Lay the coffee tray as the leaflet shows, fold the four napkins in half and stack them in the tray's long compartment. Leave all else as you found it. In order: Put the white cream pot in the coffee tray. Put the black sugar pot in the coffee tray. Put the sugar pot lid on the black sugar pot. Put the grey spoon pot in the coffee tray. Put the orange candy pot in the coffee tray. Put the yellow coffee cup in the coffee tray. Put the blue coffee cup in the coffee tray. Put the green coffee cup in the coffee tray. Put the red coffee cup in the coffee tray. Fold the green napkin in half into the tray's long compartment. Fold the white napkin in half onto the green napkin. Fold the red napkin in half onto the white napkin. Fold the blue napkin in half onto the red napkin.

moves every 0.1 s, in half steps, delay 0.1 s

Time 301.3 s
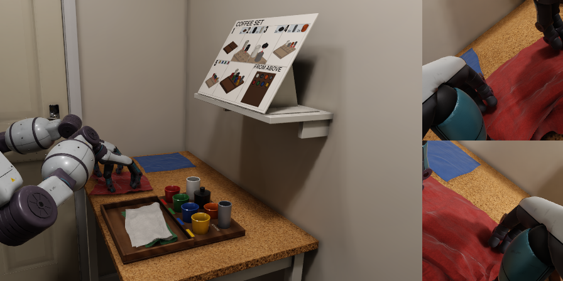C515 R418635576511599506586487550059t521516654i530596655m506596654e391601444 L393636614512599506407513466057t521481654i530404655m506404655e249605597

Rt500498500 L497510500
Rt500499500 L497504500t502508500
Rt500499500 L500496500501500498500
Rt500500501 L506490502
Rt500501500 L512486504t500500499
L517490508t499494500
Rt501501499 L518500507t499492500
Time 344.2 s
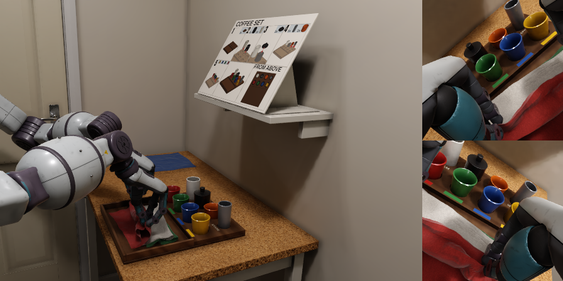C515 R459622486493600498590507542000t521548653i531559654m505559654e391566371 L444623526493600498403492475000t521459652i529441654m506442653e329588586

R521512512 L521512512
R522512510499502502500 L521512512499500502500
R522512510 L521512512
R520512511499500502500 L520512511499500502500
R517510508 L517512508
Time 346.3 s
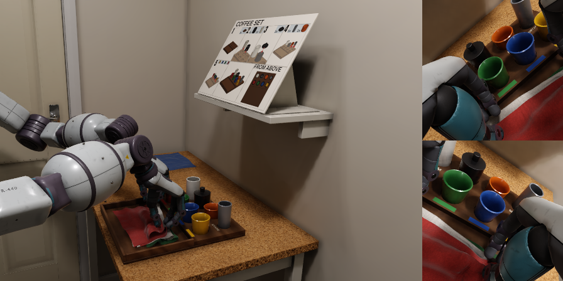C515 R469626491490599497590511542016t521540653i530576655m506577655e395572380 L453626531490599496404490475021t521463653i530421655m506421654e333586584

R500486500 L500486500
R500482500 L500482500e508490506
R502480501 L500480500e509488508
R502480501 L500480500
R500482500 L498482499
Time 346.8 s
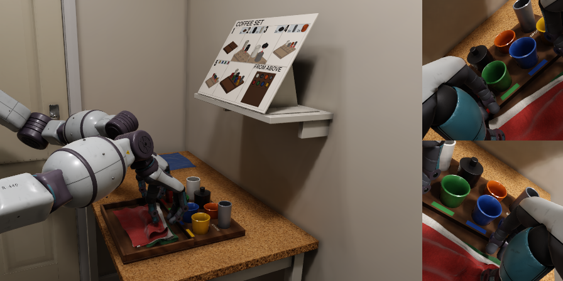C515 R469622491490599497590510542025t521535653i530581655m506581655e396570380 L453622531491599496404490475026t521465653i530419654m506419654e335584585

R500482500 L500484500
R500486500 L500486500
R500492500 L501490498
R500494500 L501492498
hold
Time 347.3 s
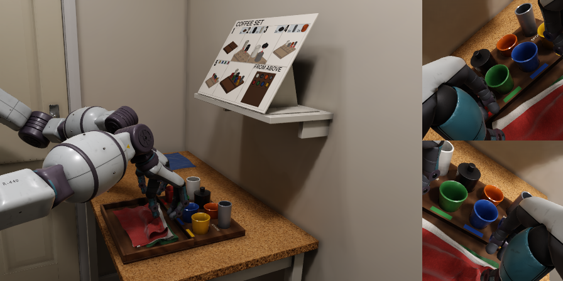C515 R469619491490599497590510542025t521535653i530581655m506581655e397569379 L453619531490599496404490475026t521465653i530419654m506419654e335583586

hold
hold
R497500497500498500500t500502500i500498500m500498500 L498500496t500499500i500501500m500501500
R494500498499494502500t500505500i500495500m500495500 L496500489500502500500t500495500i500505500m500504500
R491500495499492502500i500495500m500495500 L495500481499504502500
R489500494499490502500t501504499i500497499m500499499 L493500477499506502500t500499500i500501500m500501500
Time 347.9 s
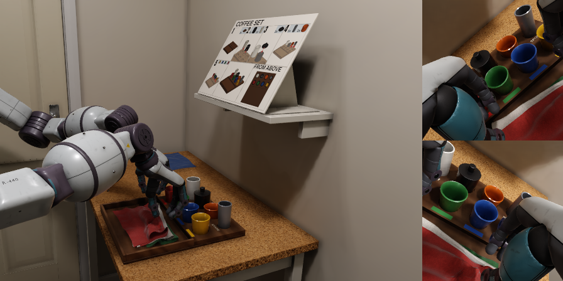C515 R469618491489599496589511544019t521538653i530578655m506578655e397568379 L453618530490599496403490476021t522463653i530422655m506421654e336583585

R486500491502488501500t501511498i500493498m500497499 L490500471499506502500t500494499i500504499m500502500
R485500490502484501500t500499500i500499500m500499500 L489502466499508502500t499500500i500501500m500501500
R485502490500484503500t500504499i500496499m500497500 L489500463496508502500t500498500i500502500m500501500
R485500490500484503500t499495501i500503501m500500501 L489500463496508502500t501492498i500506499m500503499
R483502492500484503500 L489500463496508502500t501500500i500501500m500501500
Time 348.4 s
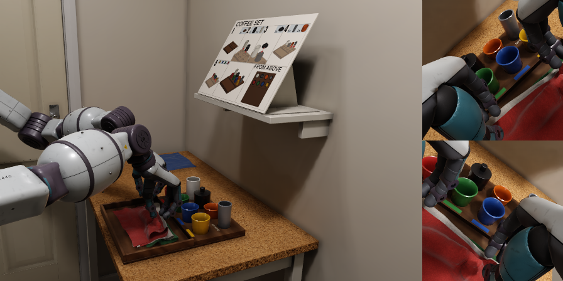C515 R465618488489599495583512554010t522544652i530573654m506575654e396564374 L450618522489599495402488482015t521459653i530425654m506424654e336585582

R483502492500484503500 L488502464497508500500t500502501i500498501
R483506489500488503500 L487506469497506500500i500496501
R483510489500492503500 L483512476499504502500
R483516492 L483518483e492506501
R483520492 L482522488500502500500
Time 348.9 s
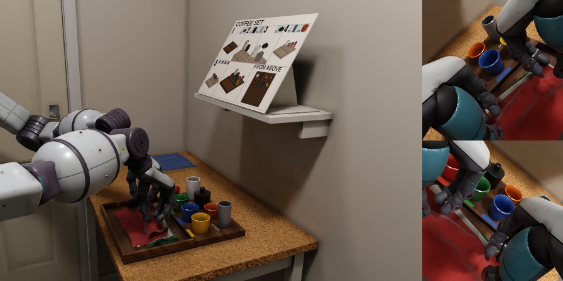C515 R461620486488599494577514562015t521541653i530576654m506576655e395561370 L447620514488599494402487487015t521460653i530425655m506425654e335587580

R485522493 L483526492
R489522494 L486524492
R495522496 L493522497
R498524499e500502500 L497524497
R502524501500498500500e500504503 L500524500
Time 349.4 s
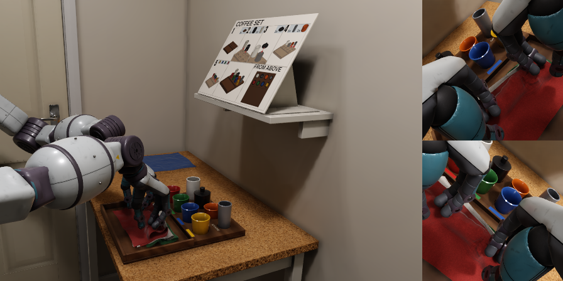C515 R458625485487599494577514562015t521540653i530576654m506576655e393562369 L444625512488599494402487488015t521460653i530424655m506425654e332589580

R502524501 L502524501
R504518501 L505518504
R505516504 L505518504
R509510505 L507510503
R512504507 L512504504
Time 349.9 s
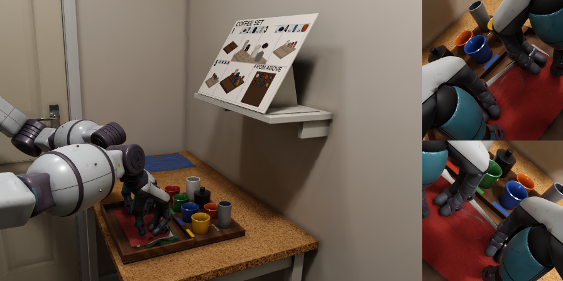C515 R459630485487599494576514563015t521540653i530576654m506576655e393564371 L444631513488599494402487488015t521460653i530425655m506425654e331590579

R513502506 L513500506
R512500507 L513500506
R512500507 L512498507
R512498507 L512500507
R511500506 L512500507
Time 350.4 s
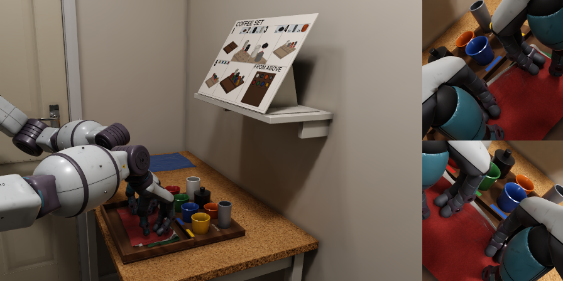C515 R462630487487599494576514563015t521540653i530576654m506576655e394566373 L447631514488599494402487488015t521460653i530425655m506425654e333589579

R509500505 L511500506
R506502502
hold
hold
hold
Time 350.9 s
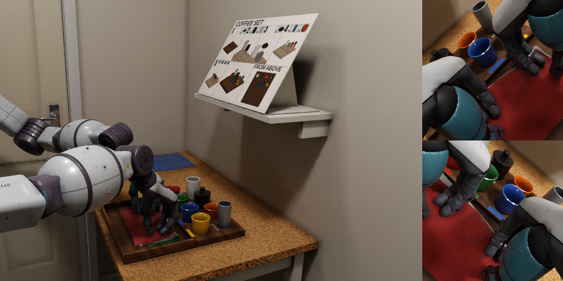C515 R464631488487599494576514563015t521540653i530576654m506576655e395566374 L449631515488599494402487488015t521460653i530425655m506425654e334589579

R500492500t500496500i500504500m500504500 L500492500t500503500i500497500m500497501
R500484500t500494500i500505500m500506500 L500484500t500506500i500494500m500494501
R502474501 L502472501t500505500
R500472500 L499468502m500497500
R500470500 L497464507e507486513
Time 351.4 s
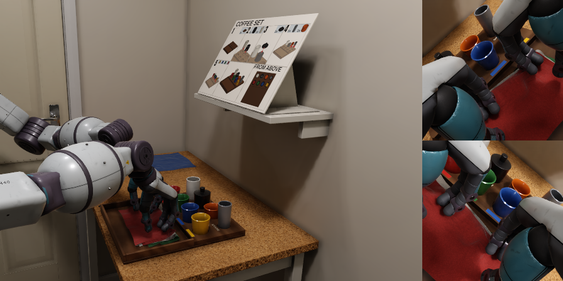C515 R464626488488599494576514563025t521535653i530581654m506581655e395565374 L449626515488599494402487488026t521465653i530419655m506419655e335588579

R500472500 L492466514501498498500e501488518
R500476500 L486472527e491492527
R500484500 L481478539503496497500
R500490500 L477482554503496497500
R500492500 L474486561503494497500
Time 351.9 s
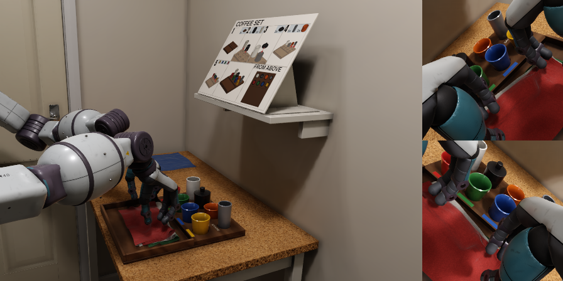C515 R464621488488599494576514563026t521535653i530581655m506581655e396563373 L446620521490599495402489486026t521465653i530419655m506419655e333586584

R500494500 L473494571501494498500
L477500579500494500500
R500498500 L479504583502494501500e461492551
L481506585502494501500
L480506582
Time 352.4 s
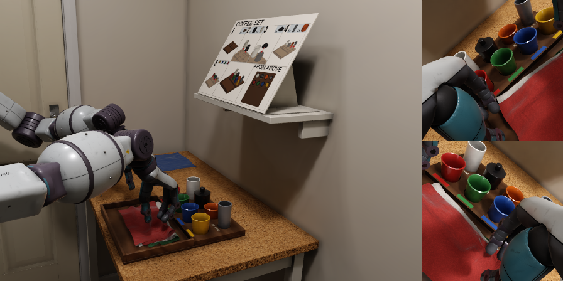C515 R464620488488599494576514563026t521535653i530581655m506581655e397562373 L440619542491600496402491480026t521465653i530419655m506419655e322586598

R500500500 L480506576499496502500
L483506566500496500500
L486504558500496500500
L488504547502496501500
L490502541
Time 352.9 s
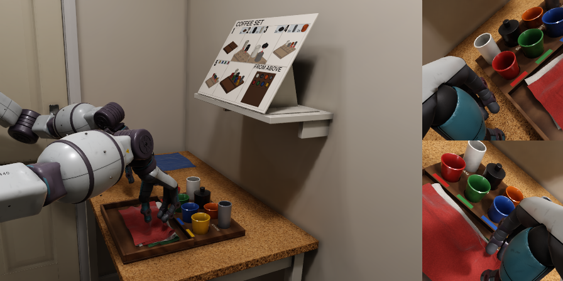C515 R464620488487599494576514563026t521535653i530581655m506581655e397562373 L436620558491599495403490477026t521465653i530419655m506419655e313585606

R500498500 L493500531
L494500523500498500500
L497500510
hold
hold
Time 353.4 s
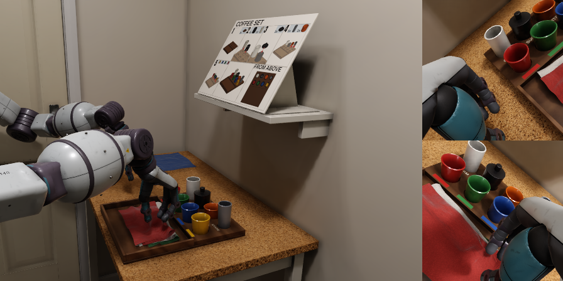C515 R464620488487599494576514563026t521535653i530581655m506581655e397562373 L435621563491599495403490476026t521465653i530419655m506419655e311585608

hold
Le498520480
Le494544454
Le492558434
R501500498 L500500500e492558427
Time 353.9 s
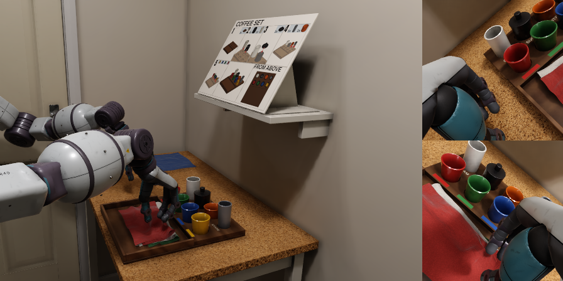C515 R464620488487599494576514563026t521535653i530581655m506581655e397562373 L435621563491599495403490476026t521465653i530419655m506419655e310592600

Le495554424
Le496552419
L500502500e500548418
Le501544413
Le503540410
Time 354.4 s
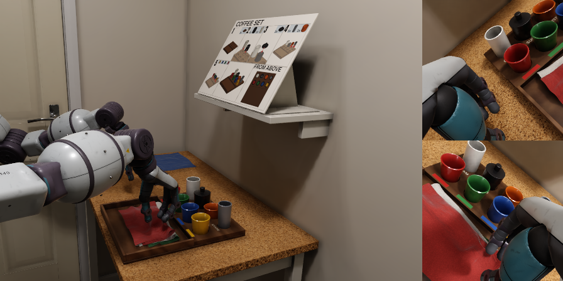C515 R464620487487599494576514563026t521535653i530581655m506581655e397562373 L435621563491599494403490476026t521465653i530419655m506419655e309604580

L500500500e505528424
Le504516457
hold
hold
hold
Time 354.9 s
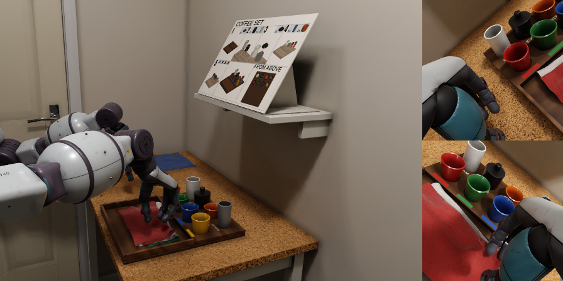C515 R464620487487599494576514563026t521535653i530581655m506582655e397562373 L435621563491599495403490476026t521465653i530419655m506419655e309608570

hold
L498500509e496496515
R500500500 L496502517t500504500i500497500m500496500e493490531
L495502532500498500500t500507500i500493500m500493500e489484552
L493504541500498500500t500510500i500490500m500490500e486478566
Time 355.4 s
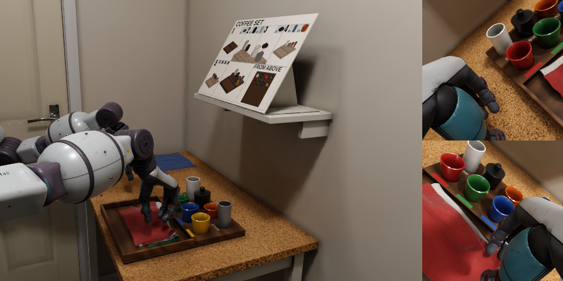C515 R464620487488599494576514563026t521535653i530581655m506581655e397562373 L434621566491599495404490476032t521468653i530416655m506416655e308606576

L490504554t500511500i500489500m500489500e482474573
L488504562500498500500t500509500i500492500m500491500e479480558
L486506571e478486544
L486508578500496500500
L485506586500496500500
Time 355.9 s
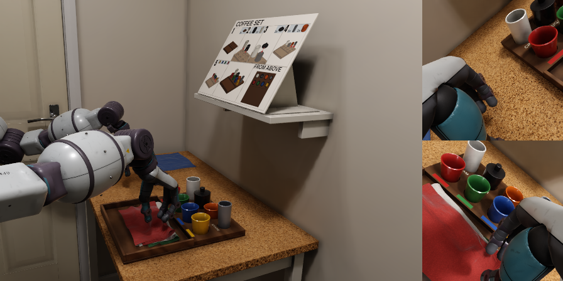C515 R464620488487599494576514563026t521535653i530581655m506581655e397562373 L431622580490599495404490474055t521480653i530404655m506404655e304602588

L485506588500496500500
L484508587
L485506588500496500500
L485506586
L485508586500496500500
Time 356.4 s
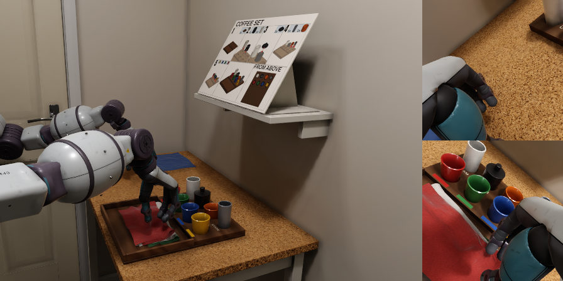C515 R464620488487599494576514563026t521535653i530581655m506581655e397562373 L427624604490599495405489471056t521480653i530404655m506403655e298599598

L485508586
L483506584503496500500
L486506578
L487508567500498500500
L490506556500498500500
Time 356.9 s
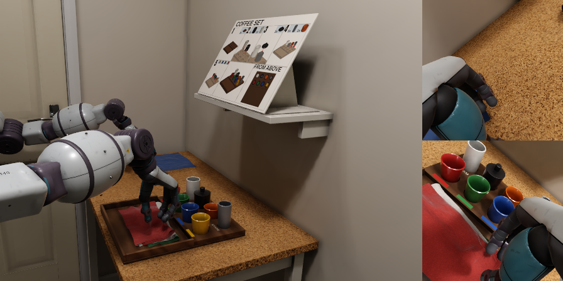C515 R464620488487599494576514563026t521535653i530581655m506581655e397562373 L424626622491599495406490469056t521480653i530404655m506403655e295596603

L494508546
L496516533
L497524526500498500500
L501528518
L502528517
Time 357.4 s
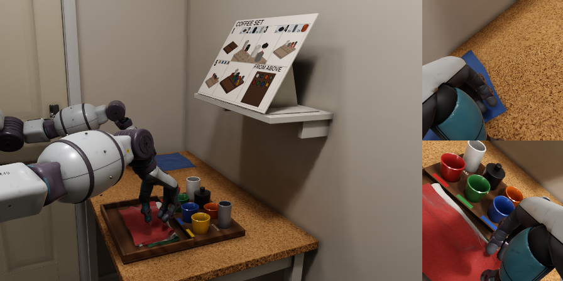C515 R464620488487599494576514563026t521535653i530581655m506581655e397562373 L423630632491599495406489467056t521480653i530404655m506403655e294594606

L501524511
L501520506
L500516503
L500514500
L500514500
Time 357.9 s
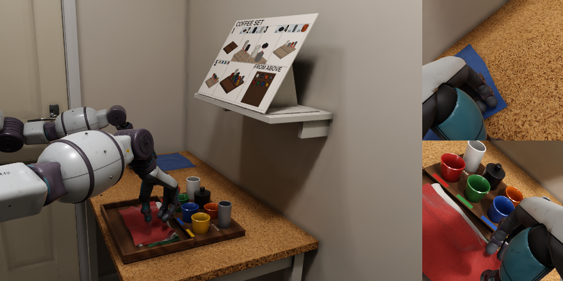C515 R464620488487599494576514563026t521535653i530581655m506582655e397562373 L423635634491599495406489467056t521480653i530404655m506403655e293595605

L500514500
hold
hold
L497506495i500498500
L495506491
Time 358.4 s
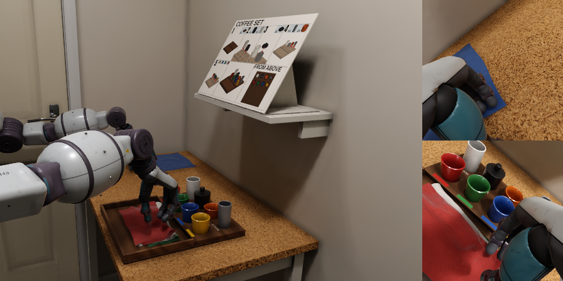C515 R464620487487599494576514563026t521535653i530581655m506581655e397562373 L423636634491600495406490467056t521480653i530404655m506404655e293595605

L493506484
L492506478
L490506471i500501500m500500499
L488506470
L488506467
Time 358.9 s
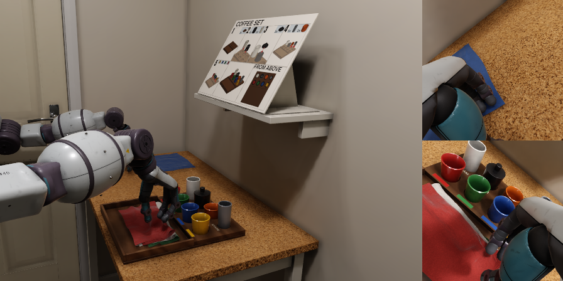C515 R464620488487599494576514563026t521535653i530581655m506581655e397562373 L422636630492600495406491467058t521480653i529401654m506403654e291597604

L488506467i501503501
L486506466i501504501m500500501
L486508466i501505500
L486508466
L486508466i502505499
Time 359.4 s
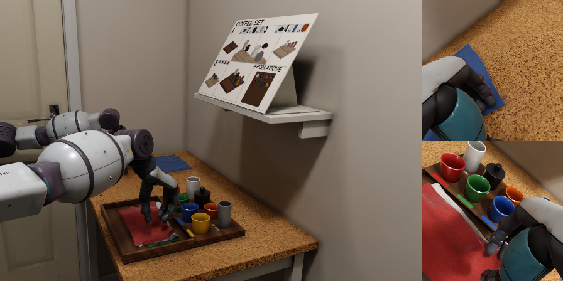C515 R464620487487599494576514563026t521535653i530581655m506581655e397562373 L419636622492600496406491467058t521480653i529402655m506403655e287600601

L485508465i502505500
L486508466
L486506466i501504500
L488508470
L489508473
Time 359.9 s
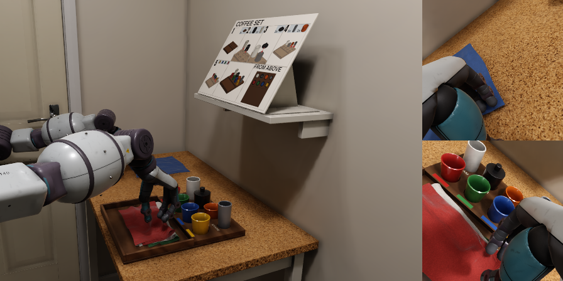C515 R464620488487599494576514563026t521535653i530581655m506581655e397562373 L416636615492600496406491467056t521480653i530404655m506403655e284602598

L492508478
L494508485m500501500
Li501502500
hold
hold
R499498504501502498500t500496500i500504500m500503499 L496508492i500502500
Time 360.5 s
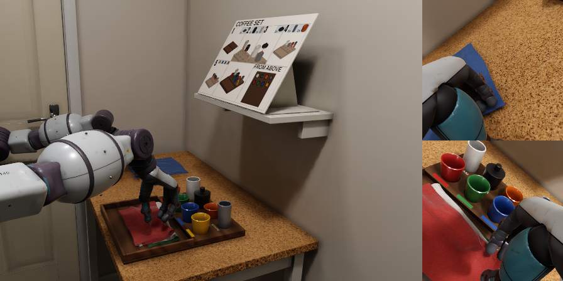C515 R464620488487599494576514563026t521535653i530581655m506582655e397562373 L415636612492600496406491467056t521480653i530405655m506404655e283603598

R497494510t500493500i500508500m500507499 L494508485m500501500
R495492516501502498500t500490500i500510500m500510500 L492508481m500501499
R495490519501504496500t501489500i500511500m500511500 L492508478i501502500
R492488522502504494500t501491500i500508500m500508500 L489508476m500499500
R493486525502504494500m500505500 L488508470
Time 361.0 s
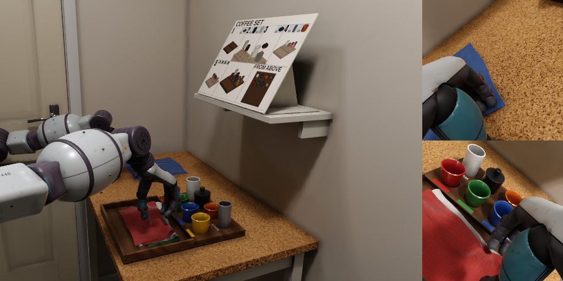C515 R463618491490599495578511561052t521522653i530594655m506594654e397564374 L413636609492600496406491467056t521480653i530404655m506405654e282604596

R491488527502504494500 L487508469
R492488529502504494500 L488508467
R489492530501504496500 L486508466
R490494531 L486508463i501503499e491504495
R488498531501502498500 L486508463
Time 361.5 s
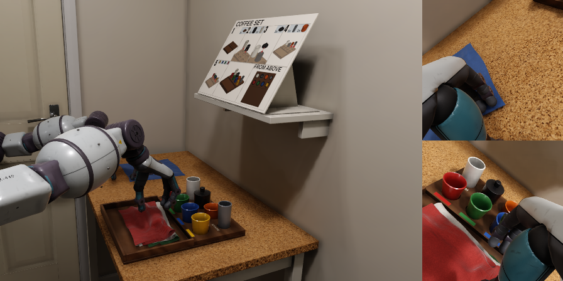C515 R460615499494600497581507559056t522520653i530596655m506596654e397568379 L411636602492600496406491466057t521480653i530403655m506404654e279606594

R489496530 L488508464
R487496528501502498500 L486506466
R489498530 L485506465i500499501
R489500530500502500500 L485506465i499498501m501502500
R489500530 L486506463
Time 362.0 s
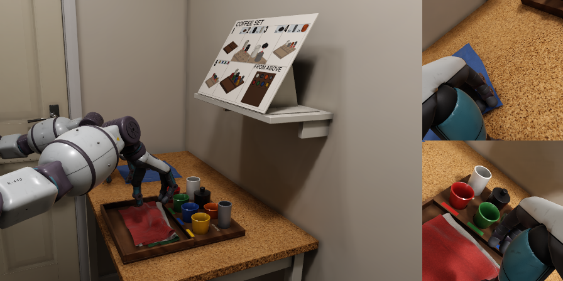C515 R457615506495600498582506557056t522520653i530596655m506596654e398573385 L408636594492600496406491467057t521480653i530404655m506403654e276608592

R487498528501502498500 L486508463
R487498528 L486508463
R489498530501502498500 L486508463
R489498530 L486508463
R489498530 L486508463i502503500m499500500
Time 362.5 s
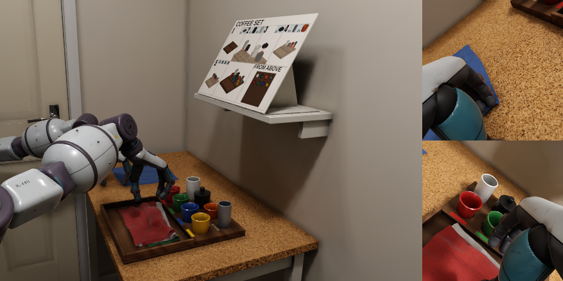C515 R455614513496600498583505556056t522520653i530596655m506596654e398577391 L405636587492600496406491467057t521480653i529402655m506404654e274610589

R489498530500502497500 L486508463
R489498530 L486508463i502504500
R486500530 L485508465
R489498530500502500500 L485508465i501504500
R489498530 L485508465i501504500
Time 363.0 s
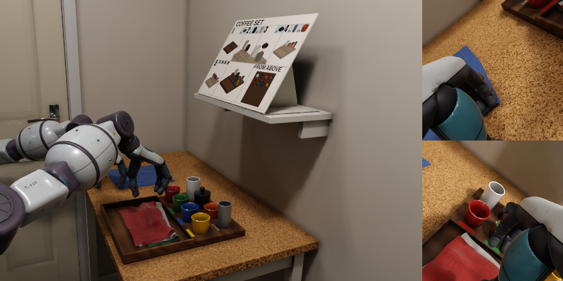C515 R452614520497600498583504555056t522520653i530596655m506596654e399581397 L402636580492600496406491467057t521480653i530402655m505404654e272611586

R489498530501502498500 L485508462i501505500
R487498528 L486508463
R489498527501502498500 L485508465m501500501
R490498525 L486508466
R491500524 L488508470i500503499m501500500
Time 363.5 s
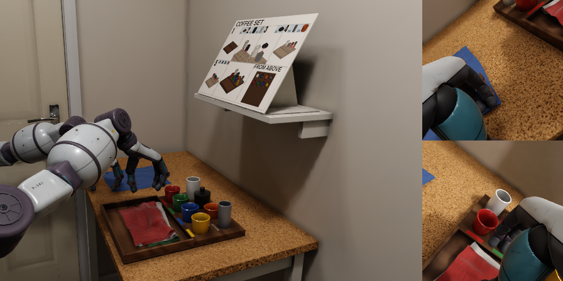C515 R449613528498600499584502554056t522520653i530596655m506596654e399585405 L399636572492600496406491467056t521480653i531406655m505403655e270613582

R494498521 L490508474i499499500
R496498515501502498500 L490508477i499497500
R496500512 L492508481m501502500
L496508486i500498500
Lm501503500
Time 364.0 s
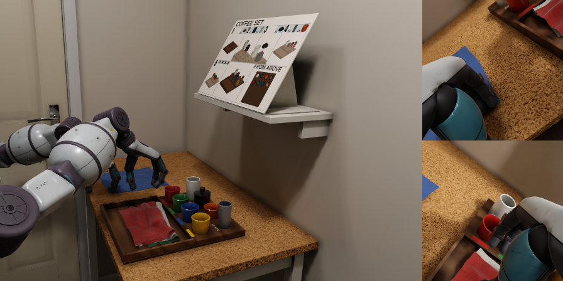C515 R447613531498600500585502553056t522520653i530596655m506596654e399587408 L397636568492600496406491467057t521480653i529404654m506402654e269614580

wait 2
R500500500
L498506496m500502501
L498500499i502500501
R500500503 L499492502
R498500509 L501482511m500502500
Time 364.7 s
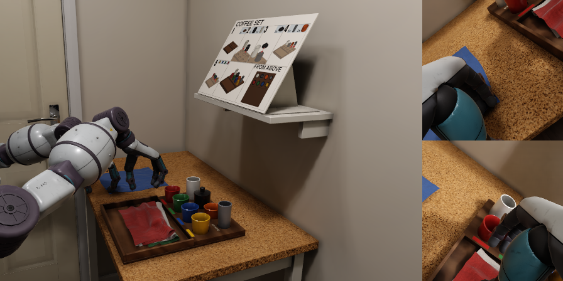C515 R447613531498600500585502553056t522520653i530596655m506596654e399587409 L397636567492600495406491467057t521480653i530403655m506404655e269614580

R495502516e507500513 L504474521i499500500
R489506530 L507478536501498498500m500499500
R486510543500498500500 L509486549
R483510556 L512490561503496497500m500498500
R481510562500498500500 L514492568503496497500
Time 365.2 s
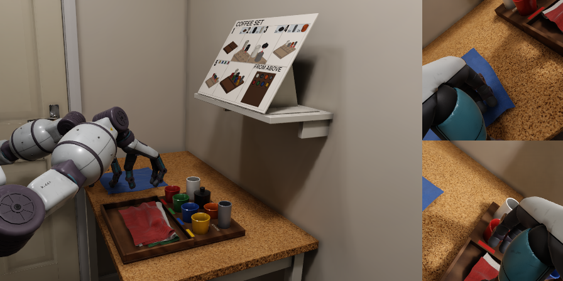C515 R445614538498600500584501554056t522520653i530596655m506596654e400589416 L399631575492600496406491466056t521480653i530404655m506405655e271612585

R478514565 L513498570503494497500
R480512563498498499500 L513496570501494496500
R480512563 L514494568501496496500
R480512563500496500500 L513494570504496495500
R480512563 L513496570504496495500
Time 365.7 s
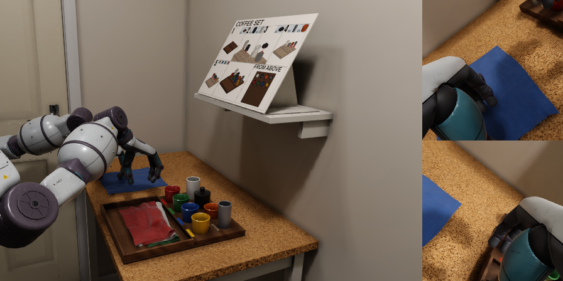C515 R440616554499600499584502555056t522520653i530596655m506596654e400593432 L402629593495600497408494462057t521480653i530404655m506403655e272609591

R480512563 L512498568503494497500e499484527
R480514563501498498500 L513496567501496496500
R480520563e494506552 L513498567501496496500
R479530560 L509506562
R479534558 L505508558
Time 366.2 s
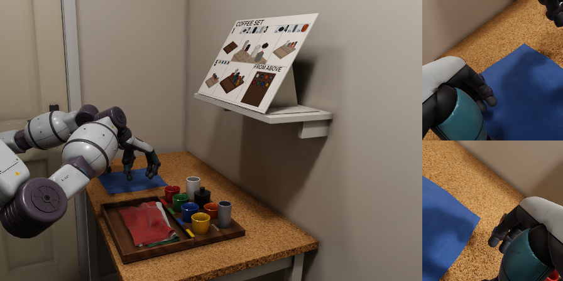C515 R435621570499600499582501557056t522520653i530596655m506596654e398596446 L406629610498600498409498459057t521480653i530403655m506403655e272605597

R480534553 L504506552
R482532547 L504506547
R486526540 L504506539
R489522532 L503506531
R491518524 L501504521
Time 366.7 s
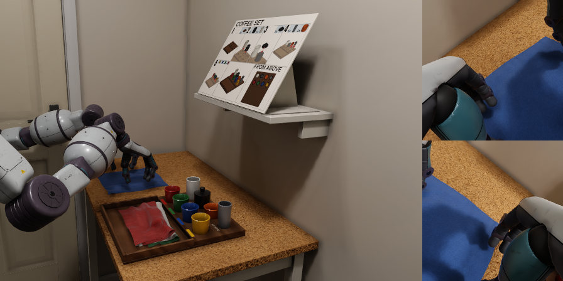C515 R431628582499600499583501556056t522520653i530596655m506596654e394598456 L407631622498600498409498459057t521480653i530404655m506403655e273602601

R495512516 L500502516
R497506507 L501500508
hold
L500500500
hold
